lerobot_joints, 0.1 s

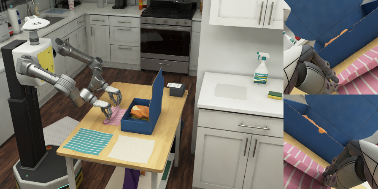R joints 80 43 -121 117 6 -75 132, 614 -105 52, 28 -1 -96, 96 -3 28, 0, tips 17 42 136, 25 54 136, 6 49 135, -11 52 132. L joints 43 41 -75 114 -3 -77 89, 621 100 52, 28 -1 -96, -96 3 -28, 0, tips 17 -43 134, 25 -54 135, 6 -52 136, -11 -52 132. Torso joints 742. Base. Camera 1264 -2031 1245, -19 87 -45, 98 21 0
{"right_j1.pos": 80.2, "right_j2.pos": 42.7, "right_j3.pos": -120.8, "right_j4.pos": 117.2, "right_j5.pos": 6.2, "right_j6.pos": -75.4, "right_j7.pos": 132.4, "right_grip.pos": 0, "right_thumb_x.pos": 17.0, "right_thumb_y.pos": 41.9, "right_thumb_z.pos": 135.5, "right_index_x.pos": 25.2, "right_index_y.pos": 53.8, "right_index_z.pos": 135.6, "right_middle_x.pos": 6.1, "right_middle_y.pos": 48.8, "right_middle_z.pos": 134.6, "right_ring_x.pos": -11.2, "right_ring_y.pos": 51.8, "right_ring_z.pos": 131.7, "left_j1.pos": 43.1, "left_j2.pos": 41.3, "left_j3.pos": -74.8, "left_j4.pos": 114.0, "left_j5.pos": -2.8, "left_j6.pos": -76.6, "left_j7.pos": 88.7, "left_grip.pos": 0, "left_thumb_x.pos": 17.2, "left_thumb_y.pos": -42.5, "left_thumb_z.pos": 134.4, "left_index_x.pos": 24.8, "left_index_y.pos": -53.9, "left_index_z.pos": 135.1, "left_middle_x.pos": 5.9, "left_middle_y.pos": -52.4, "left_middle_z.pos": 136.1, "left_ring_x.pos": -11.1, "left_ring_y.pos": -51.7, "left_ring_z.pos": 131.8, "t1.pos": 741.9, "forward.pos": 0.0, "left.pos": 0.0, "turn_left.pos": 0.0}

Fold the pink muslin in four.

{"right_j1.pos": 78.2, "right_j2.pos": 41.6, "right_j3.pos": -121.0, "right_j4.pos": 114.3, "right_j5.pos": 2.6, "right_j6.pos": -76.1, "right_j7.pos": 133.5, "right_grip.pos": 0, "right_thumb_x.pos": 18.6, "right_thumb_y.pos": 56.8, "right_thumb_z.pos": 130.5, "right_index_x.pos": 23.0, "right_index_y.pos": 45.7, "right_index_z.pos": 132.6, "right_middle_x.pos": 6.6, "right_middle_y.pos": 48.3, "right_middle_z.pos": 133.7, "right_ring_x.pos": -11.2, "right_ring_y.pos": 51.8, "right_ring_z.pos": 131.7, "left_j1.pos": 41.7, "left_j2.pos": 40.5, "left_j3.pos": -75.2, "left_j4.pos": 110.9, "left_j5.pos": -7.5, "left_j6.pos": -74.0, "left_j7.pos": 90.1, "left_grip.pos": 0, "left_thumb_x.pos": 18.1, "left_thumb_y.pos": -53.0, "left_thumb_z.pos": 131.3, "left_index_x.pos": 23.6, "left_index_y.pos": -48.9, "left_index_z.pos": 133.0, "left_middle_x.pos": 6.3, "left_middle_y.pos": -49.1, "left_middle_z.pos": 133.9, "left_ring_x.pos": -11.1, "left_ring_y.pos": -51.7, "left_ring_z.pos": 131.8, "t1.pos": 741.9, "forward.pos": 0.0, "left.pos": 0.1, "turn_left.pos": 0.0}
